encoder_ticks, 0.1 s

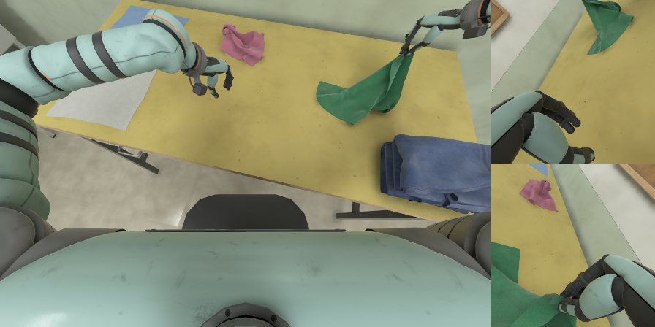R joints 88 83 -94 65 148 -53 -27, 595 -474 973, 0 0 -100, 89 45 0, 0, tips 13 32 105, 18 43 106, 3 42 106. L joints 73 55 -61 117 81 -73 56, 482 68 942, 0 0 -100, -72 69 0, 30, tips 13 -18 105, 17 -61 105, 4 -61 106. Torso joints 230. Base. Head 0 63. Camera 126 -1 1326, 32 0 -95, 0 -100 0
3050,2994,975,2790,3729,1442,1735,0,13,32,105,18,43,106,3,42,106,2873,2676,1350,3375,2973,1219,2687,30,13,-18,105,17,-61,105,4,-61,106,230,0,0,2048,2047,2765

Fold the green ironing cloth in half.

3067,3010,969,2822,3710,1445,1762,0,17,67,85,16,20,92,5,30,98,2873,2676,1350,3376,2973,1219,2688,31,12,-18,105,17,-61,105,4,-61,106,230,0,0,2048,2047,2764
